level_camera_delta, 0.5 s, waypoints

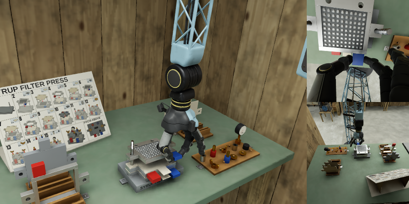R 104 513 737, 1 100 1, 81 -1 59, 25, tips 0 -25 175, 30 95 176, 0 23 177, -30 94 177. Base. Camera 1481, 2 40 91, 100 -6 0

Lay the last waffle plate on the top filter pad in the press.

R500531499500500500485t500525490i500501500m500463482r500500500 B500500500
